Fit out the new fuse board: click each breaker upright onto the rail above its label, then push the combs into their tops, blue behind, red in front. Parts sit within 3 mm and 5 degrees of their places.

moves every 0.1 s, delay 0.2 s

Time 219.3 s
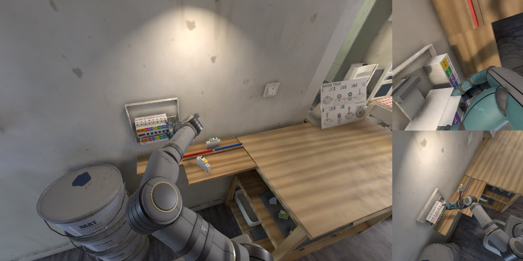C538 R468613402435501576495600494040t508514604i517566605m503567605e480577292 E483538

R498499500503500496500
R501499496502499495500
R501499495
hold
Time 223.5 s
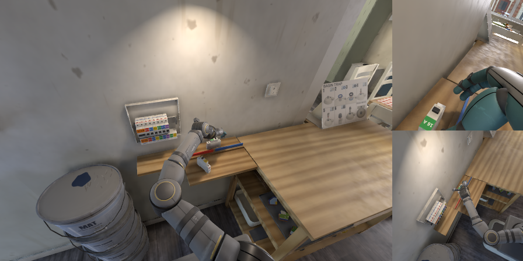C539 R527641417495588547595490529058t512504605i518575605m504574605e480610311 E483538

R501501501
R500509505
R499518510499500501500e506511507
R499525513e508516510
R499527514t500501500i500498500m500498500
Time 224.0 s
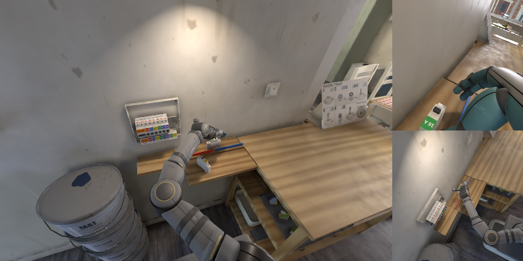C539 R527644419495588547595490529058t512504605i518575605m504574605e480610312 E483538

R499522512t501500500i499499500m500499500
R500518509t501505500i499496500m500498500
Rt500502500i500498500
R501505503t500502500i500498500m500498500
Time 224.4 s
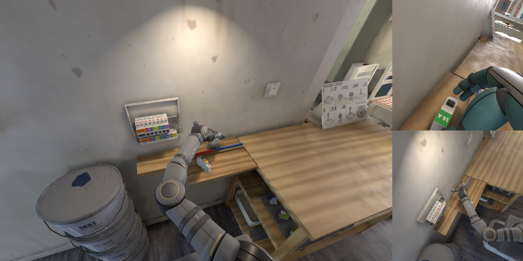C539 R526651422494589546595491529054t513506605i517572605m504573605e483615315 E483538

Ri500501500m500499500
Rt500502500i500498500m500499500
Rt500507500i500495500m500498500
Rt500512499i500492499m500496499
Rt500513498i500491499m500495499
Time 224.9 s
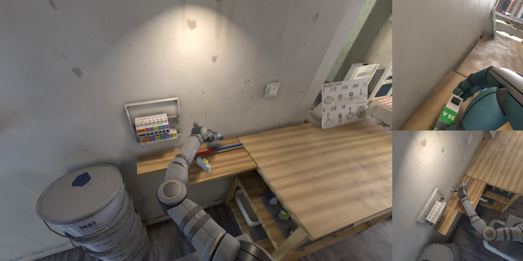C539 R526652423494589546595491529052t513507605i518571605m504572605e483616316 E483538

R500499500501500501500t500512498i500490499m500493499
R500496499506503505500t501512498i500489499m500493500
R500492497511506510500
R500490494516508514500t501513498
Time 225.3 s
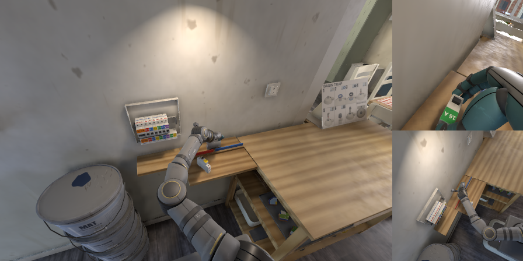C539 R526652423493588547595492529041t513513604i518566605m504567605e483616315 E483538

R500489492518509516500m500496499
R498489490518509517500
R497489489518509518500e486493482
R496491487518509518500
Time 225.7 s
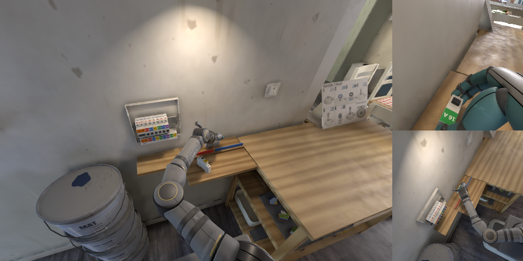C539 R526648421485577563598503520040t512513604i518566605m504566605e480613311 E483538

R496491486517508517500
R497493489512506513500
R498496493507504508500
hold
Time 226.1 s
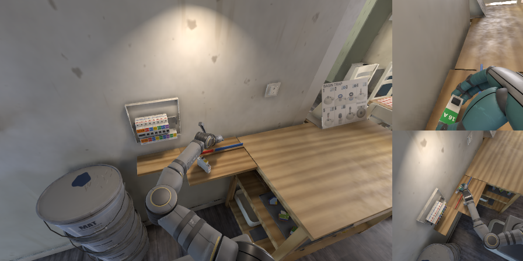C539 R524645418479561577598518513040t512513604i518566605m504566605e475611306 E483538

Rt503514498
hold
hold
Re501494501
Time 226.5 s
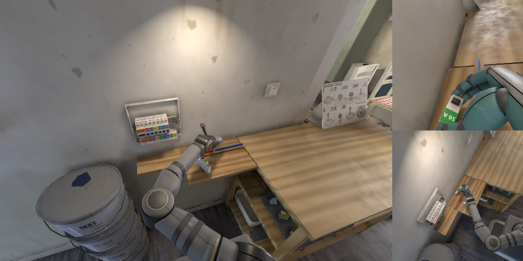C539 R524645417478558578597520512040t513513604i518566605m504566605e475610305 E483538

Re503481501
Re506469502
Re508464502
Re510463502
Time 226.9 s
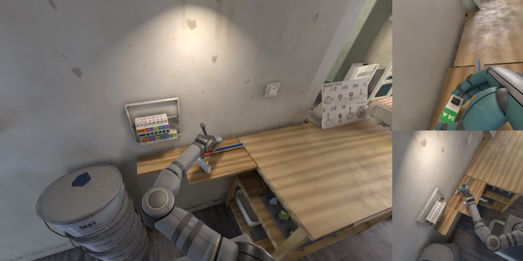C539 R524645417478558578597520512040t514513604i518566605m504566605e475606305 E483538

R499498498502501503500e510465500
R496496493507503508500
R492494487511505514500
R490493483514506518500
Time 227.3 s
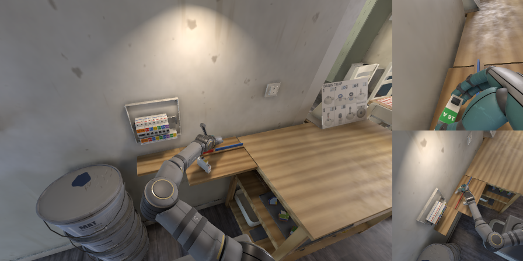C539 R523644417478556580597523511040t514513604i518566605m504566605e478595305 E483538

R489494480515507520500e537432490
R487492478514508521500e557422494
R483489478514507521500e560430493
R479484477514507522500
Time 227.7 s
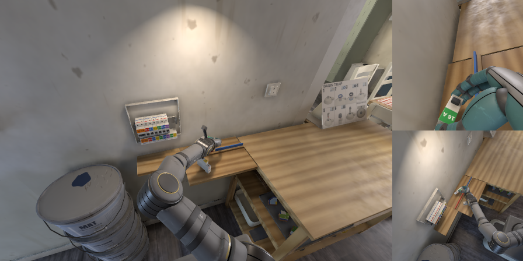C539 R521643412475541588592537509040t514513604i518566605m504566605e486578302 E483538

R476482477514506523500
R475483476512507524500t500514498m500496499
R474483476511507524500
R472483475509508524500
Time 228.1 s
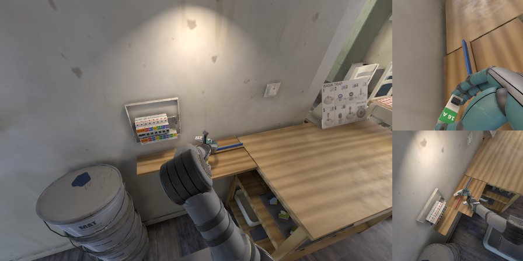C539 R513637404474519595580559510040t513513604i518566605m504566605e500564298 E483538

R470482475507508524500
R468481475506509525500
R467479475504509525500
R465478476503510525500
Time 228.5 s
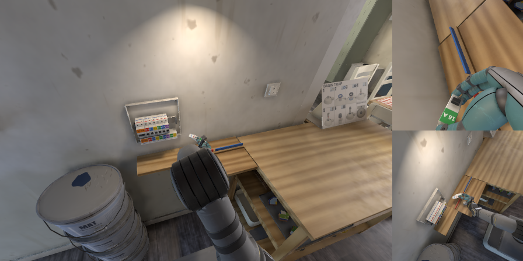C539 R506632398479506598566575510040t512513604i518566605m504566605e504558291 E483538

R465476477501511525500t503513498
R464476478499512524500
R464475480498513523500
R465476482497513523500
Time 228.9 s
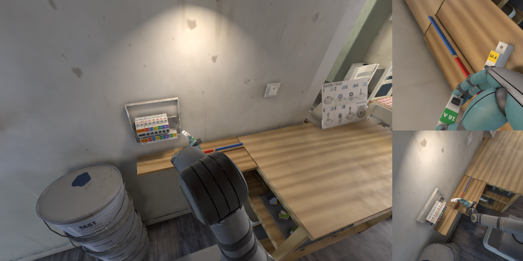C539 R494624389491498600542591505040t513513604i518566605m504566605e510554285 E483538

R467478485496514522500
R470479489495516522500
R472481493495515519500
R476484498495513516500
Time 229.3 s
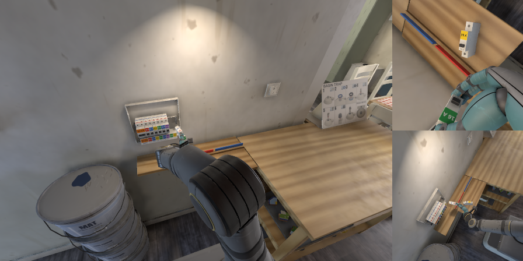C539 R484617384506501600519598497040t514513604i518566605m504566605e512553282 E483538

R481489502497510511500
R489493503498506507500
hold
hold
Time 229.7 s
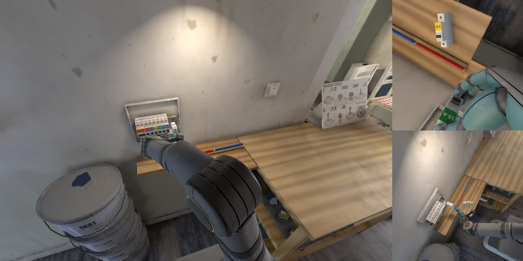C539 R478614383517507598505600492040t514513604i518566605m504566605e510554283 E483538

hold
hold
R496500513501500500500
R492500525502499500500
R488500535
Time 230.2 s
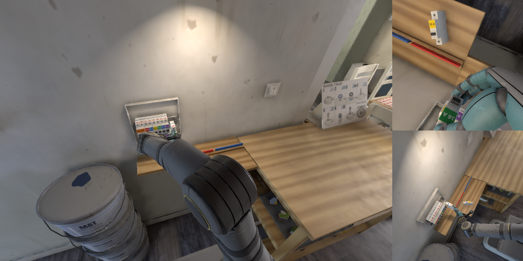C539 R477613384518508598503600491040t514513604i518566605m504566605e509554284 E483538

R487500537t500513498
R488500533
R490500528
R492500522501500498500
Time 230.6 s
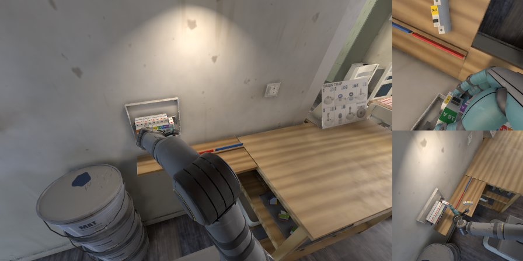C539 R474613393518506598503600493040t513513604i518566605m504566605e503558290 E483538

R493500517501500496500
R494500514501500493500
R495500513501500491500
R496500515501499492500
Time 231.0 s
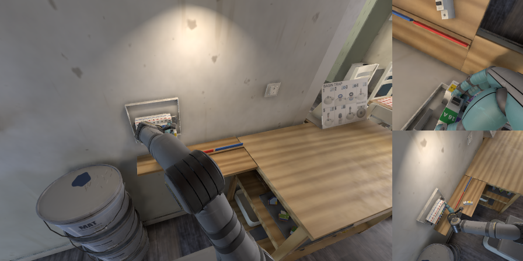C539 R471613400518506598506600493040t514513604i518566605m504566605e499562295 E483538

R497500516501499494500
R498500515503499497500
R498500514505499500500
R500500510503499503500e498500497
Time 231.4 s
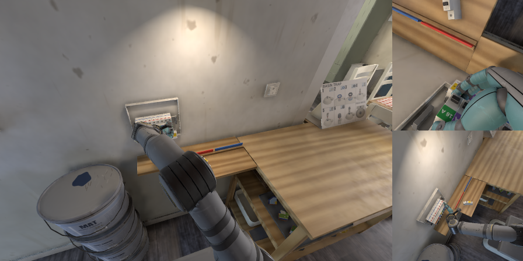C538 R470613402519503598514599494040t519513604i518566605m505565603e496564298 E483538

R502500506500499506500
R504499500498499508500
R505499496497500510500
R504499496
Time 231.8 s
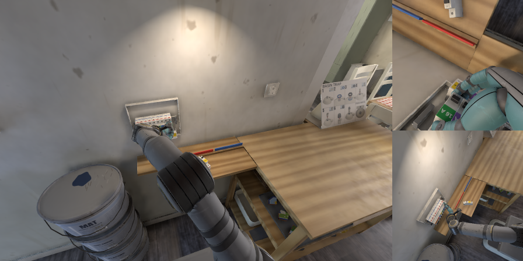C538 R470613402518502598511599496040t518513604i518566605m505566603e497563296 E483538

R503500496498500505500
Rt501513498m500495500
hold
hold
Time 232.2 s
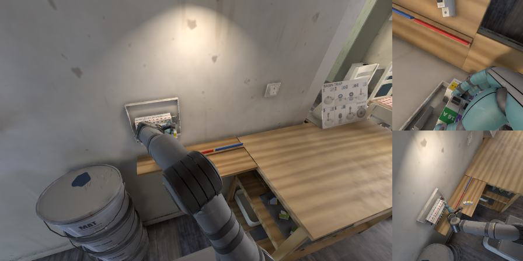C539 R471613400518506598504600494040t514513604i518565605m504566605e500561293 E483538

R501500499t502511499i500494499m500497499
Rt501504500i500498500m500499500
R502500498t500499500i500501500m500501500
R503500496500500499500i500502500m500502500
R505501490504496495500t500499500i500502500m500502500
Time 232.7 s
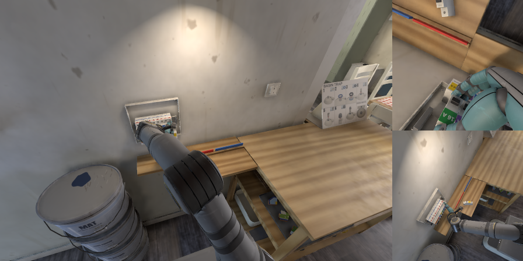C539 R471613400517506598503600493043t514510605i518566606m504566605e500561293 E483538

R508502485507492489500t500498500i500503500m500503500
R510503481510488484500t500495500i500506500m500506500
R512504481511486482500t500493500i500507500m500507500
R513505483512485481500t499495500
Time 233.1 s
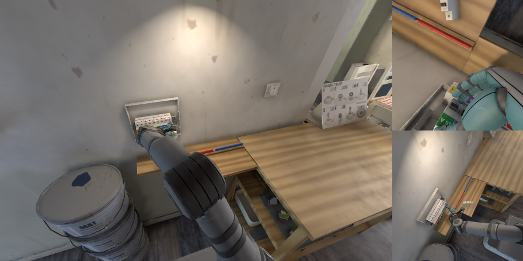C539 R473613395510497599515599501051t513507605i518571606m504571605e501559289 E483538

R513506484512485480500t499498500
R513507486512485480500
R514507488511486480500
R514508490511486479500
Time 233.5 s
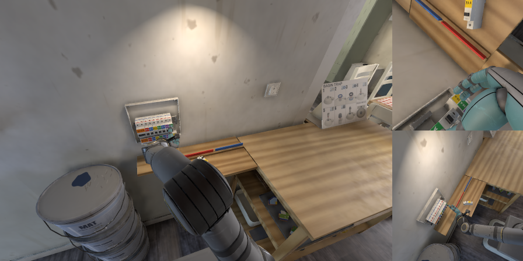C539 R477615390492484598534592518058t513504605i518574606m504575605e502557283 E483538

R515508492510486479500
R514508493510485479500
R514508494510485479500
R513509495509485479500
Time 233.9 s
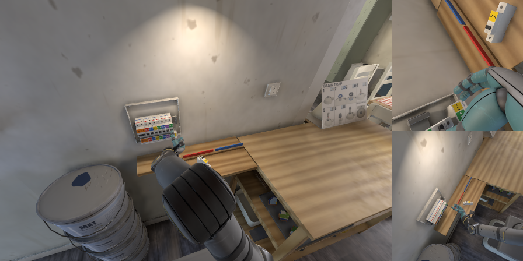C539 R480617388476478594548582531058t513504605i518575606m504575605e502556282 E483538

R513509497509485479500e495503504
R513509498508485478500e494504505
R514509499508485478500
R514509500508485478500
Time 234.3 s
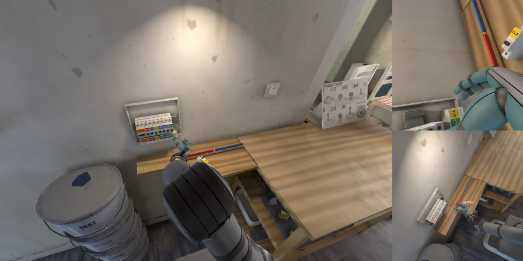C539 R483619386456477587558566547058t513504605i518575606m504575605e501557283 E483538

R514509501508485479500
R514509502507485478500
R514509502506485478500
R514509503506485478500
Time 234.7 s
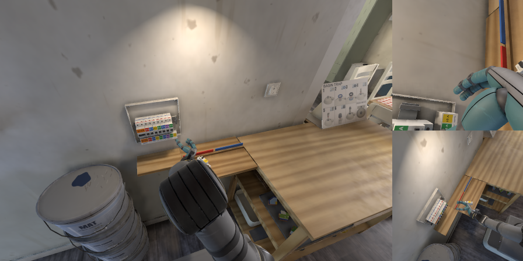C539 R487623386436483575563545563058t513504605i518575606m504575605e500559286 E483538

R514509503506485479500
R514509504506484479500e494510517
R514508504505484479500e494511517
R514508504505484478500
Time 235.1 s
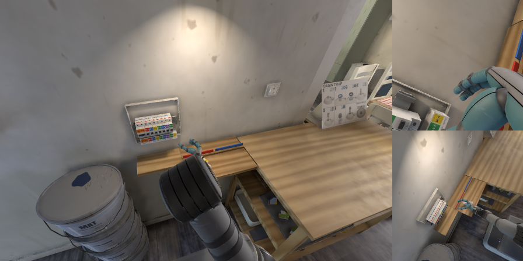C539 R490625386424494565561528574058t513504605i518575606m504575605e498561291 E483538

R514508505505484478500
R515508505504483478500
R515507505504483479500
R516507505504483479500
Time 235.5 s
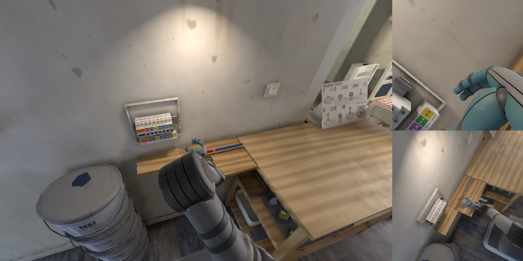C539 R494628387414510551551510585058t513504605i518575606m504575605e497564297 E483538

R516507504504483479500
R515506504504482480500e499514519
R515506504503482480500e499515519
R515506504503482480500e499516519
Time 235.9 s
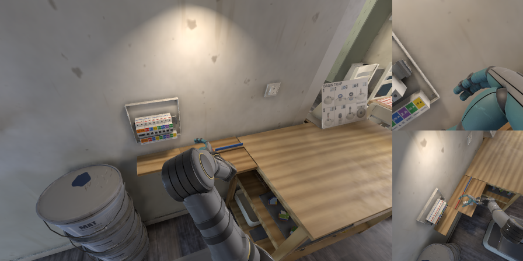C539 R499631388411527535536496593058t513504605i518575606m504575605e497568303 E483538

R516506503503482480500
R516506503503482480500
R516505502503481481500
R515505502503481481500
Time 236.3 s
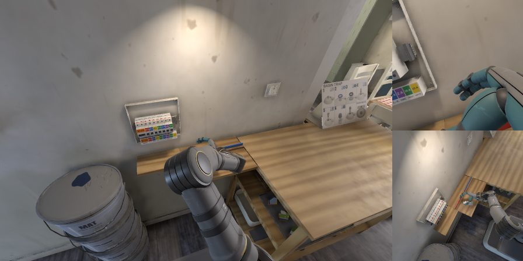C539 R503633389413546519515488598058t513504605i518575606m504575605e497572308 E483538

R515505502503480481500
R514505501504480481500
R514505501504480482500e504516516
R513505500504480482500
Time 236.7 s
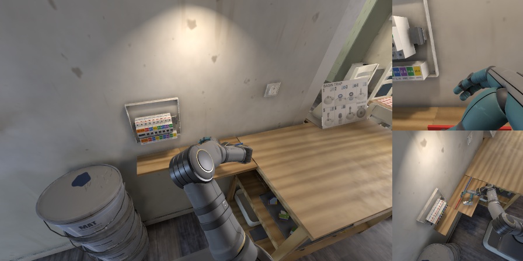C539 R508636388423564502488483598058t513504605i518575606m504575605e499576314 E483538

R512505500503480482500
R511505500503480482500
R510505500503479483500
R508505499504479483500
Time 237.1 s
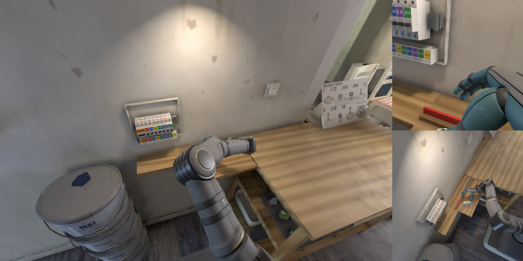C539 R512638388436576491467484593058t513504605i518575606m504575605e500581318 E483538

R506504499504479484500
R503505499504479484500
R501504499504480485500
R500503499503485489500e497509504
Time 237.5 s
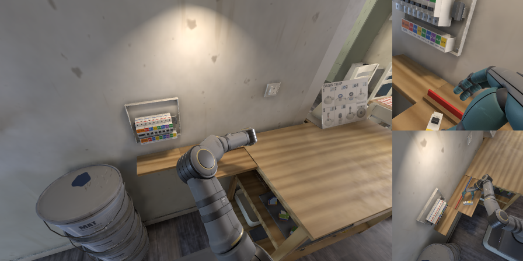C539 R515640387454587482445488583058t513504605i518575606m504575605e502584321 E483538

R500502500502491493500
hold
R500500500
hold
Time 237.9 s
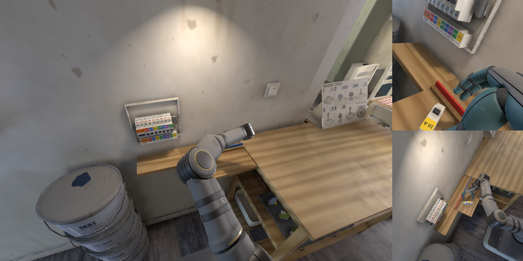C539 R515641387465591479433492574058t513504605i518575606m504575605e501587322 E483538

hold
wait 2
R497510498
R493520495500500501500
R490527494
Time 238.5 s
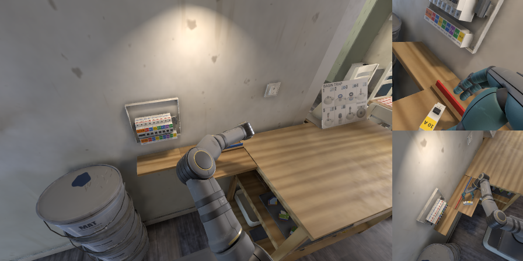C539 R515641387465591479433492574058t513504605i518575606m504575605e501587321 E483538

R490528493t500503500i500498500m500497500
R491524494i500499500m500499500
R494518496t500508500i500496500m500497500
R496511497t500501500i499500500m500499500
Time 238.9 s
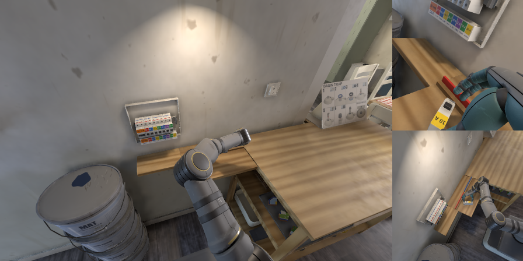C539 R512650385465591479433491574055t513505605i518573606m504573605e498589321 E483538

R498505499t500505500i500496500m500497500
Rt500498500i500500499m499500500
Rt500502500i500498500m500498500
Rt500504500i500495500m500495500
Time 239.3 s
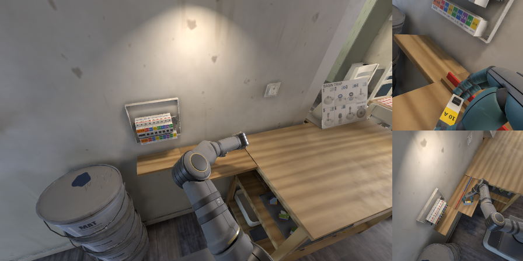C539 R511652384465591479433491574049t513509605i518571605m503571605e498589321 E483538

hold
Ri500495500m500495500
Rt499504500i500501500m500495500
Rt499504500i500501500m500501500
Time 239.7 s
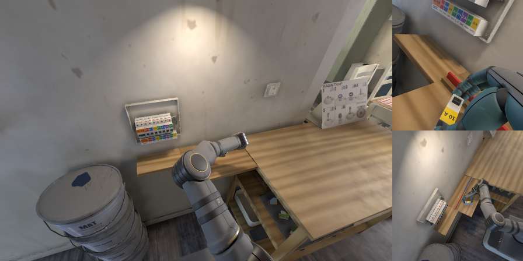C539 R511652385465591479433492574043t513511605i518568605m503567606e498590321 E483538

Rt499500500i500499500m500499500
Rt500505499i500495499m500497499
R500500500501500499500t500506499i500494499
R499495500503495495500t500509499i500494499m500496499
R497489500506490490500t500510499i500494500
R495484500508485486500t500511499i500494500m500496500e488499491
R494481499509483484500t500512498i500493499m500495499
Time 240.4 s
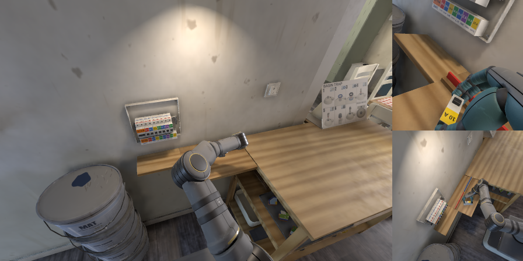C539 R511652384468592479432492573041t513512604i518566605m503566605e497589320 E483538

R492481499508482483500t501513498i500491499m500494499
R491482499508483484500t501514498
R493486500506488488500
hold
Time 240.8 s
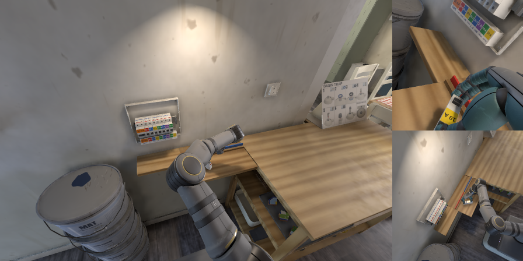C539 R509646384487598484419499559040t513512604i518565605m503565605e492588317 E483538

R499496500501497497500
hold
hold
hold
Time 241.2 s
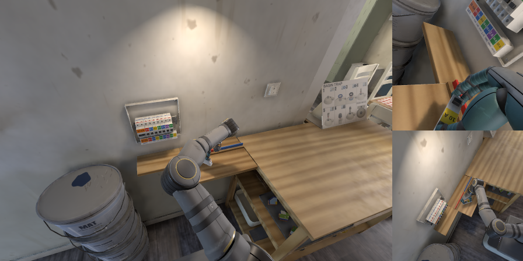C539 R508644384496599487415503552040t513512604i518565605m503565605e491588315 E483538

R497495499503494495500
R493490498506489489500
R489485498508484485500
R487484498508483483500
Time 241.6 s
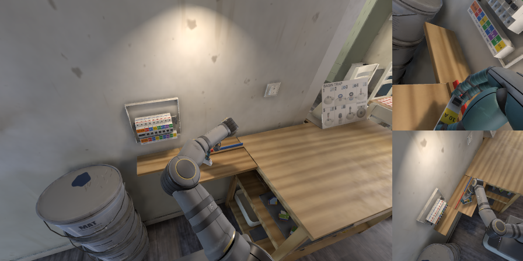C539 R507642384503599490412507547040t513512604i518565605m503565605e490588314 E483538

R486483498508482483500
R486483498508482483500e483504483
R485483498509482483500
R485484498509481483500
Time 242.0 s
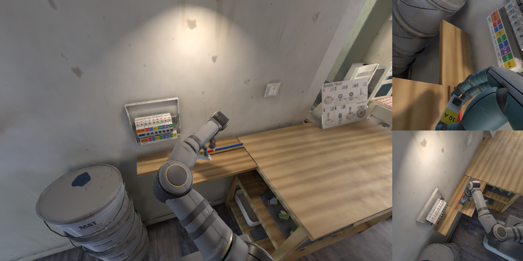C539 R503637384522598501407520531040t513512604i518565605m503565605e485588309 E483538

R485484498508481483500
R485485497508481483500
R486485497508482483500
R486485497509482483500
